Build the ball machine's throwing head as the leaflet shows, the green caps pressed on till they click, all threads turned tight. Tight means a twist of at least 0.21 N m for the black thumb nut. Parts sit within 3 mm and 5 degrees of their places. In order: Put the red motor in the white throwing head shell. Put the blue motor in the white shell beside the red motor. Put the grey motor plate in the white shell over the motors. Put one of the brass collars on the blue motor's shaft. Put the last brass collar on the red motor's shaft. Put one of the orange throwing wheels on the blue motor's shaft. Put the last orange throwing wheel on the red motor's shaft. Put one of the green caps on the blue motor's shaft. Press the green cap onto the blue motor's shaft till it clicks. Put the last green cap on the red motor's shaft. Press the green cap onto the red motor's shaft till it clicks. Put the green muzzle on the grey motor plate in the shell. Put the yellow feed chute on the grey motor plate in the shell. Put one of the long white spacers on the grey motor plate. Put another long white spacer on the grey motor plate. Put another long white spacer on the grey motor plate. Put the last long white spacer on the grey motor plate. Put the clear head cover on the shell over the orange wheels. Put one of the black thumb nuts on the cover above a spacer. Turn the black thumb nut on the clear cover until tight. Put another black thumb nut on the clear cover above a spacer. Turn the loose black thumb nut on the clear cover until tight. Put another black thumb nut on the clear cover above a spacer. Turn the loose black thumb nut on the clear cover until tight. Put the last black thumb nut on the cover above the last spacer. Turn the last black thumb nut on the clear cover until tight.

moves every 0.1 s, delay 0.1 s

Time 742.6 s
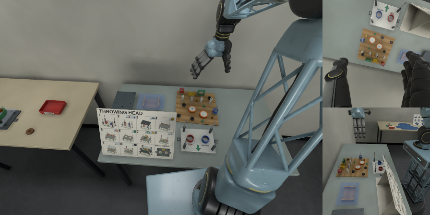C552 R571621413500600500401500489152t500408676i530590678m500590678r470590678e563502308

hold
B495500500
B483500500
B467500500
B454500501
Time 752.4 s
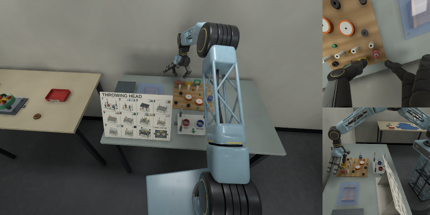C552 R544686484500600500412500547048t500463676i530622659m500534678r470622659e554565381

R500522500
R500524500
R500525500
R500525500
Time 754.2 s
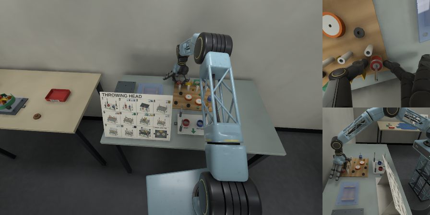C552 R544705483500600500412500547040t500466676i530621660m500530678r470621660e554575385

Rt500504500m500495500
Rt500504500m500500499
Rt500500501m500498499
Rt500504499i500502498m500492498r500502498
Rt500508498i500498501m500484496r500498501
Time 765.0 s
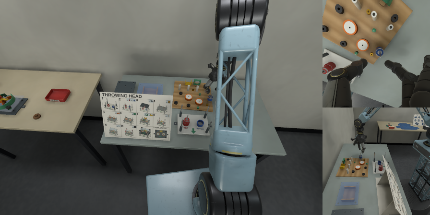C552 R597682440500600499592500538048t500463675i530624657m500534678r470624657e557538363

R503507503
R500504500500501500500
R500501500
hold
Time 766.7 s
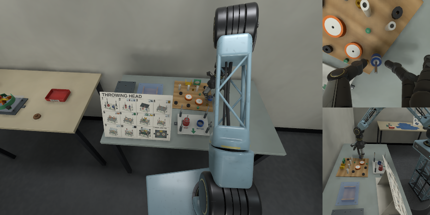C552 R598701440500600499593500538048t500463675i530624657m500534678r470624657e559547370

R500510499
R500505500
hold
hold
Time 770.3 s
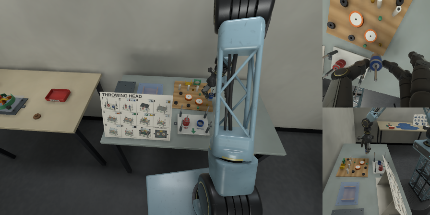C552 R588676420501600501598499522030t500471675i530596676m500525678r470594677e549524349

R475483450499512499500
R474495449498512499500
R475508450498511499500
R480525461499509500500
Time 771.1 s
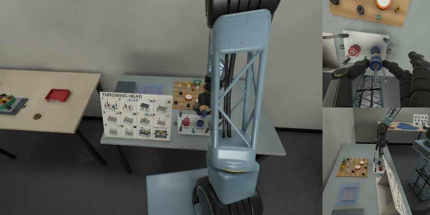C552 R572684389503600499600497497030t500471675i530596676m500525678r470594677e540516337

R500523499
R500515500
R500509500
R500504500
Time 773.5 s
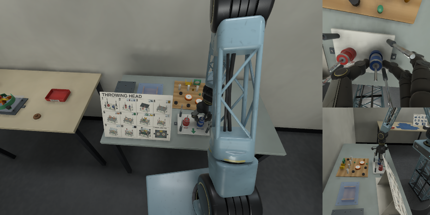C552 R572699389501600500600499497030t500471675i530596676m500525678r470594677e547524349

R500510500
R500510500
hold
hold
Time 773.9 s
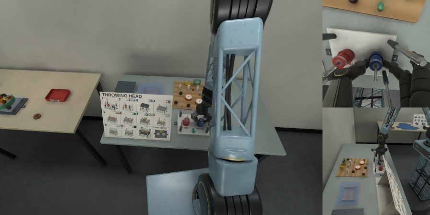C552 R572704389501600500600499497030t500471675i530596676m500525678r470594677e548527351

R500500499
hold
Rt500509497m500487496
Rt500503499m500496499
Rt500499500m500501500
hold
Rt500499500
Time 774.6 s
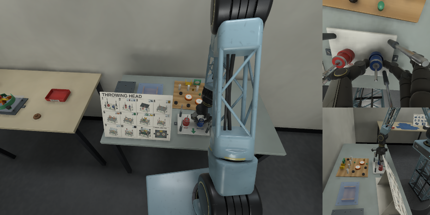C552 R572704388501600500600499497033t500470675i530596676m500526678r470594677e549527352

Rt500499500m500501500
Rt500497500m500503500
Rt500492500i500509495m500508500r500510495
Ri500517490r500517491
Rt500496500i500517490m500505500r500517491
Ri500516489r500516489
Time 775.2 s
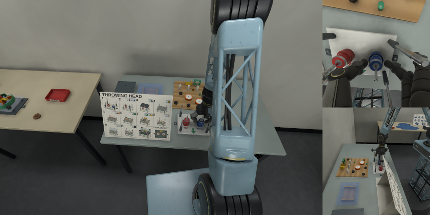C552 R572704388501600500600499497047t500463676i530606670m500533678r470606671e549527352

Ri500514490r500512491
Ri500511491r500509493
Rr500509493
hold
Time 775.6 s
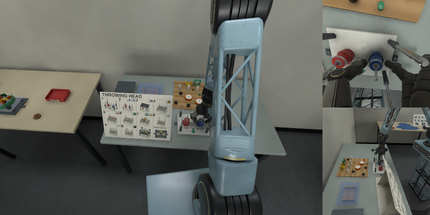C552 R572704388501600500600499497048t500463676i530622659m500534678r470621661e549527352

hold
Ri500501499
hold
R500497500
R500492500
R500485500
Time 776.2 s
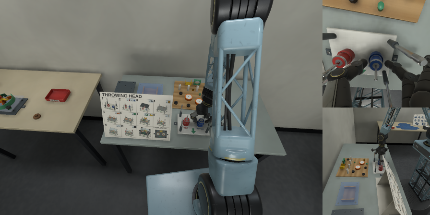C552 R572703388501600500600499497048t500463676i530624657m500534678r470623658e548527351

R500475500
R500468500
R500467500
R500471500
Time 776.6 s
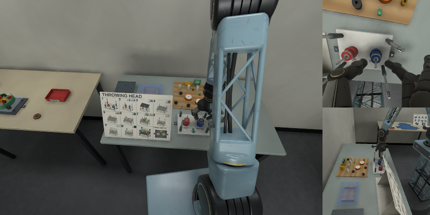C552 R572690389500600501600500497048t500463676i530625657m500534678r470623658e544519341

R500479500
R500486500
R500493500
hold
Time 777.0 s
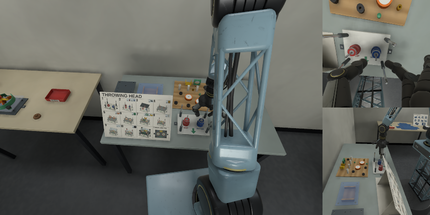C552 R572684388500600501600500497048t500463676i530625657m500534678r470623658e543516336

hold
hold
Rt500496501m500505501
Rt500475503i500498501m500526502r500500499
Rt500446497i500496502m500551498r500501498
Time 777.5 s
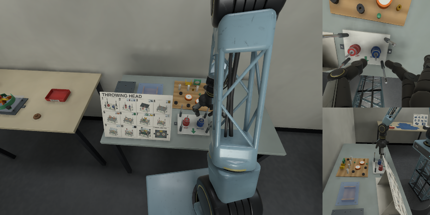C552 R572684388501600500600499497052t500462676i530624657m500536678r470623658e542515336

Rt500428485i500495503m500569487r500498500
Rt500437478m500560481r500502497
Ri500498501m500540482r500504496
Rt500483488r500505494
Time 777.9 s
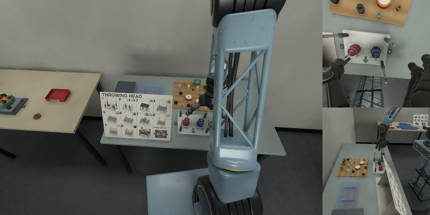C552 R572684388501600500600499497152t500394666i530620660m500607668r470618663e542515336

Rm500507495r500505494
Rt500498498r500505494
Rr500505494
Rt500495496r500505494
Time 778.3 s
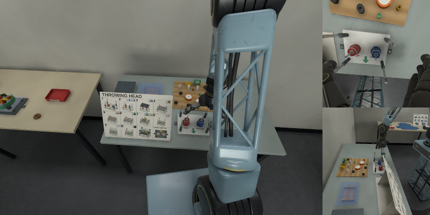C552 R572684388501600500600499497152t500385659i530618660m500618660r470618663e542515336

Rr500505494
R500496500t500501502i500496502m500496502r500474514
R500489501t500505505i500492504m500492504
R500478500t500509509i500489507m500489507r500477512
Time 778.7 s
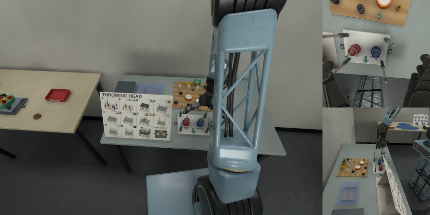C552 R572682388501600500600499497152t500383658i530615662m500615662r470601674e542514334

R500467500t500512510i500489508m500489508
R500456500t500513510i500489508m500489508
R500447500t500513509i500489508m500488508
R497442502t500513508i500488507m500488507
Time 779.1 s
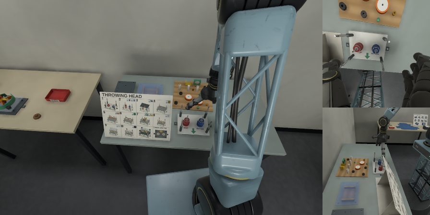C552 R572667388500600501600500497152t500394667i530604670m500604670r470593677e541509324

R491441505t500504502i500498501m500498501r500498501
R478453513t500515507i500493503m500494503r500491504
R462473522499500500500t500501501i500498501m500500501r500499500
R450490529t500501501i500497502m500498502r500502499
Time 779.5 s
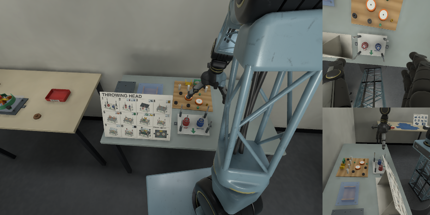C551 R566645392500600501600500497152t500405674i530596674m500596674r470589679e541502307

R445499531t500499500m500497502
R445503530t500501501i500498502m500496502
R446507529t500509504i500497502m500494503r500495502
R447512529t500522508i500490504m500488505r500488505
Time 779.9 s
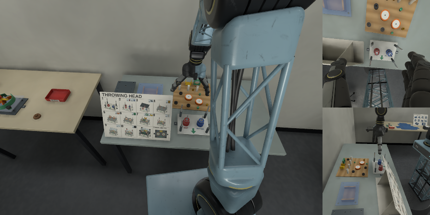C552 R544645405501600500600499497152t500405675i530594676m500593677r470592677e533505313

R448517529500501501500t500501500i500499500m500501500r500501500
R450521528t500495498i500501500m500502499
R450524528r500507497
R451525527m500502499
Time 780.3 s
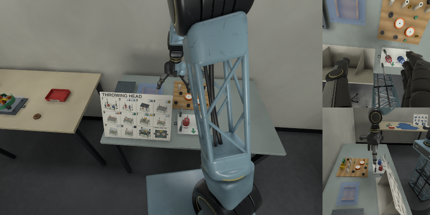C552 R522652417501600499600499496152t500410677i530592677m500591678r470590678e522512324

R451525527
R451526527
R452526527
R451526527
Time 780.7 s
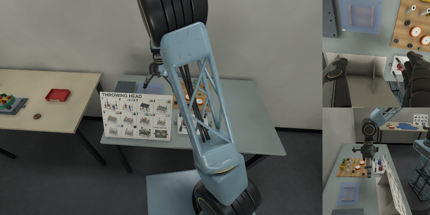C552 R501663429501600499600499496152t500406675i530593677m500592677r470592677e509523335

R451525527
R452526528501501501500
R452526528
R451526528
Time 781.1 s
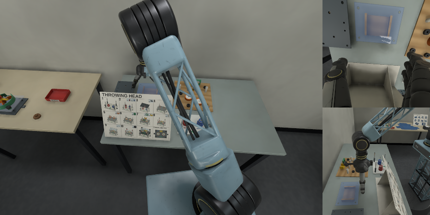C552 R481674441501600499600499495152t500406675i530593677m500592677r470592677e498537345

R452525528
R452525528
R452525528
R452526527
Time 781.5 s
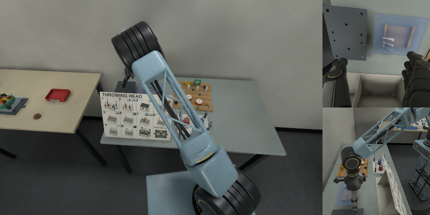C552 R460684452501600499600499495152t500406675i530593677m500592677r470592677e487556355

R453525527
R457523525501501501500
R464521522
R473518517
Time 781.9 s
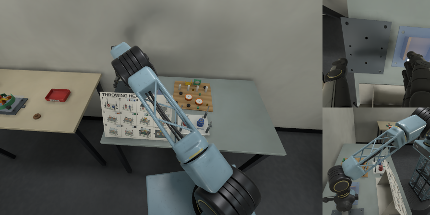C552 R441695463501600499600499494152t500406675i530593677m500592677r470592677e480579363

R483516511
R491512507
R497508503
R500504501
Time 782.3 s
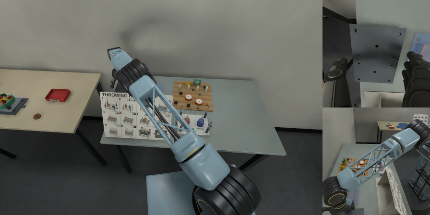C552 R434701467500600499600500494152t500406675i530593677m500592677r470592677e479594367

R501502500
hold
hold
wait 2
R501495499500501500500t500501501i500498501
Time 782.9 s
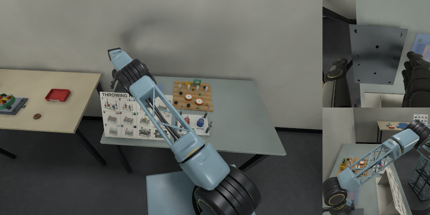C552 R434702467500600500600500494152t500406675i530593677m500592677r470592677e479594367

R501491497t500505502i500496501m500498501r500498501
R501495497500501500500t500502501i500497501m500499501
R501504498500501500500t500504502i500498501m500498501
R501507499t500508503i500496501m500496501r500496501
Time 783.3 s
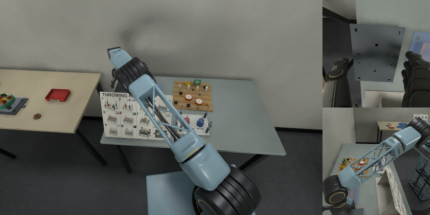C552 R435701466500600500600500493152t500409677i530589678m500591678r470590678e479592367

Rt500514505i500493503m500492503r500493503
Rt500498499i500501500m500500499r500500499
Rt500494497i500503499m500502499r500502499
Ri500504498
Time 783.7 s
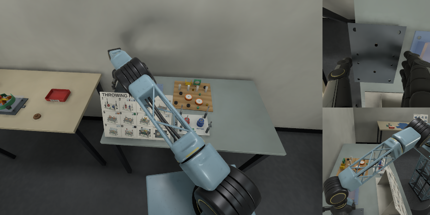C552 R435701466500600500600500492148t500415679i530587680m500586679r470587679e478592366

R500499500
hold
hold
R500502500
R500505500
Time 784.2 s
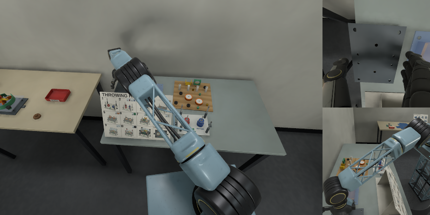C552 R435701466500600500600500492152t500409676i530589678m500589678r470589678e478592366

R500510500
R500514500
R500515500
R500512500
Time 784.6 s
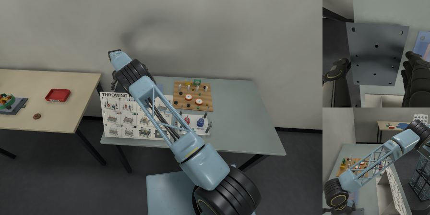C552 R434705466500600500600500492152t500409676i530589678m500589678r470589678e478595367

R500506500
hold
R501500500
hold
Rt500501500i500499500m500499500r500498500
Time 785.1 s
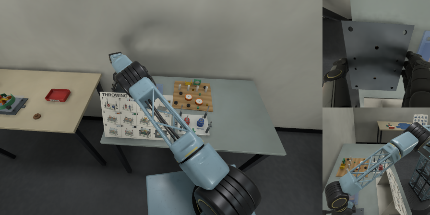C552 R434708466500600500600500492152t500409676i530589678m500589678r470589678e478597367

Rt500505500i500496500m500495500r500495500
Ri500496500
Rt500500499i500496500m500496500r500496500
Rt500497500i500496500m500501500r500496500
Ri500496500r500501500
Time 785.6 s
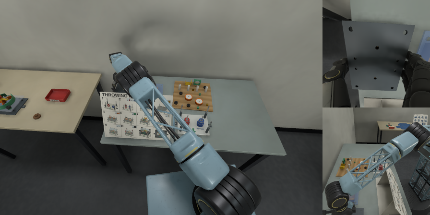C552 R434708466500600500600500492149t500412676i530585678m500584678r470584678e478597367

Ri500496500
Rt500501501i500501500r500501500
Rt500510503i500498501m500496501r500494501
Rt500518505i500494502m500491502r500489502
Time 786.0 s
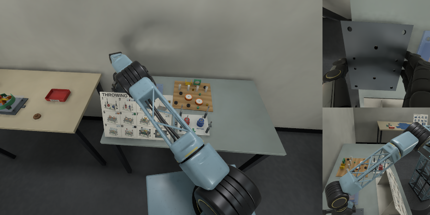C552 R434708466500600500600500492152t500408676i530582678m500586678r470585678e478597367

Rt500523506i500489503m500488503r500487503
Ri500487503
R500499500i500486503r500487503
R500492499
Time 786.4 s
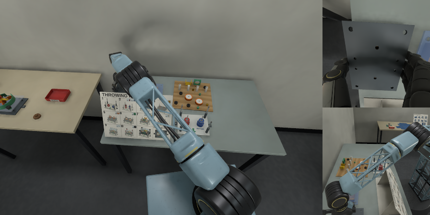C552 R434708466500600500600500492146t500414677i530582679m500583679r470582678e478597368

R501483499i500487503
R507471496500498500500
R513463492500495500500
R520454488500492500500
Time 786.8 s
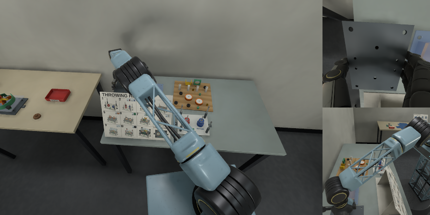C552 R437698464500600500600500496146t500413677i530582679m500582679r470582678e479586365

R525449485500491499500
R528445483500490499500e511443479
R529444482500490500500e513445478
R529444483499490500500e518449479
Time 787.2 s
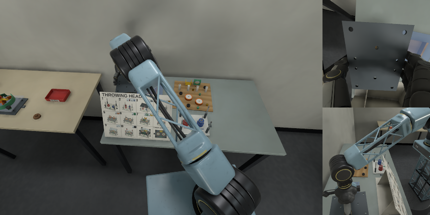C552 R447679458500600501600500508146t500413677i530582679m500582679r470582678e482568359

R530445483499490499500
R531446482499489499500
R533447480499488499500
R539454477499486500500
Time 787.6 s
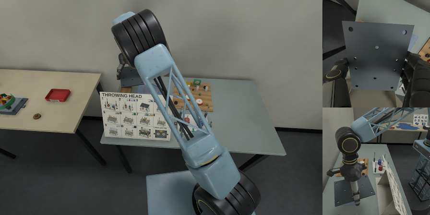C552 R459657451500600501597500523146t500413677i530582679m500582679r470582678e491546349

R545464475499484500500
R551477471499483499500
R554487469499481499500
R555495467499480499500
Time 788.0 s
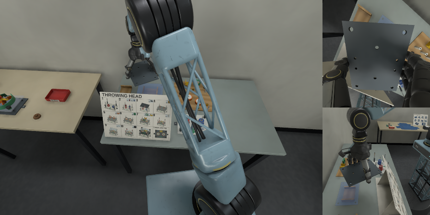C552 R478644439500600500589500545146t500413677i530582679m500582679r470582678e504528339

R556497468499481500500
R556498468499481500500
R555499468499481499500
R555499468500481499500
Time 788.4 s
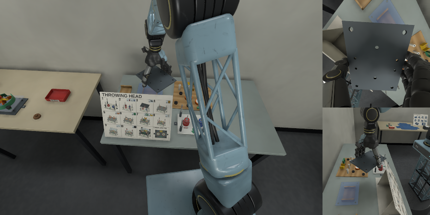C552 R502643426499600500572500569146t500413677i530582679m500582679r470582678e518516329

R555499468499481500500
R556499468499481500500
R556499468499481499500
R555499468499481499500
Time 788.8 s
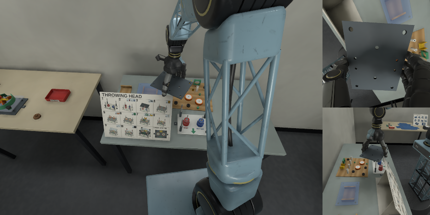C552 R525643412500600500550500587146t500413677i530582679m500582679r470582678e532508319

R555498468500480499500
R555499468500480500500
R554502468499481500500
R546517473499484499500
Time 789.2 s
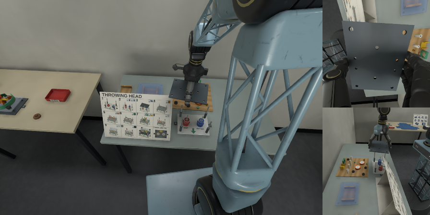C552 R548643398500600500522500597146t500413677i530582679m500582679r470582678e543502309

R535535480499488499500
R519551489499493499500
R507559497
R501554500
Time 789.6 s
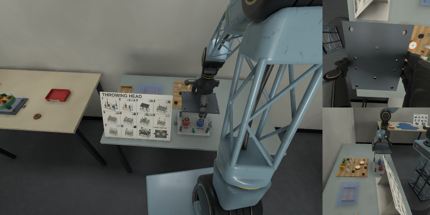C552 R560663390500600499507501600146t500413677i530582679m500582679r470582678e547505317

R500544500t500518504r500487503
R500531499
R499522500
R499513501
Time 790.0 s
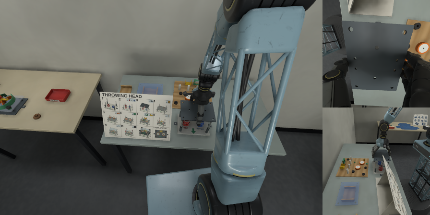C552 R561677390501600499507501600146t500413677i530582679m500582679r470582678e547511328

R500507500
R500502500
hold
hold
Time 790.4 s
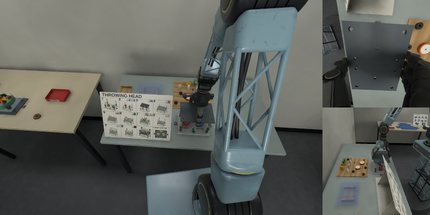C552 R560680390501600499507501600146t500413677i530582679m500582679r470581679e547512331

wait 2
R500500499
hold
R500500499
R500501499
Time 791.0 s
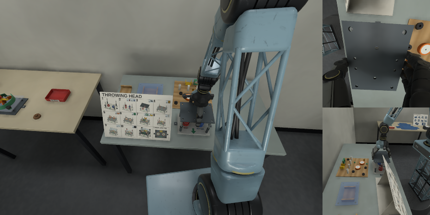C552 R560680390501600499507501600146t500413677i530582679m500582679r470581679e547512331

R500503499
R501504500
R501504500
R500504500
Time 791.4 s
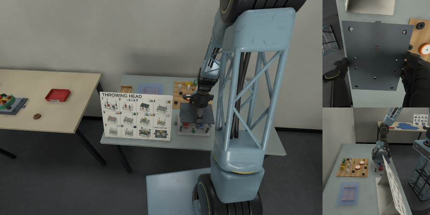C552 R561682390501600499508501600146t500413677i530582679m500582679r470581679e547513332

hold
hold
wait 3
R500500500
R500502500
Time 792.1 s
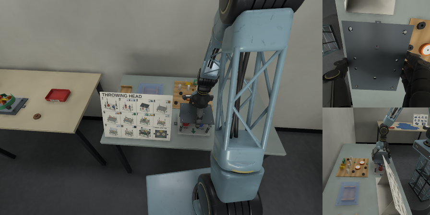C552 R560683390501600499508501600146t500413677i530582679m500582679r470581679e547514333

R500507500
R500510500
R500507500
hold
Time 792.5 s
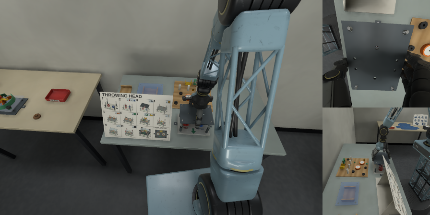C552 R560685390501600499507501600146t500413676i530581679m500582679r470581679e547515336

hold
hold
hold
R500499500
